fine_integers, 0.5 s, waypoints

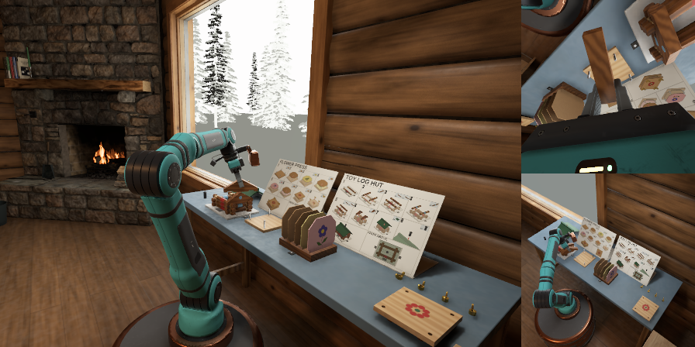R 340 124 202, 29 -16 -94, 47 88 -1, 23. Base. Camera -448 -938 540, 63 74 -21, 76 -64 3
34007,12402,20160,6812,27226,-1260,2340,0,0,0

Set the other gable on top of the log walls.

40831,31352,17729,2371,27974,-376,0,-3,-1,0
